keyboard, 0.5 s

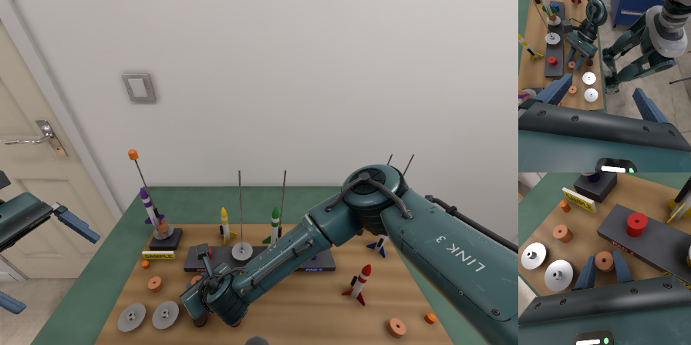R -158 541 278, -50 71 50, 70 0 71, 31. L -324 318 190, 69 70 -19, -26 -1 -97, 110. Base. Head 0 35. Camera 577, 0 57 82, 100 0 0

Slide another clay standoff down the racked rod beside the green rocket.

R> d29 r79 w1 e10 x3
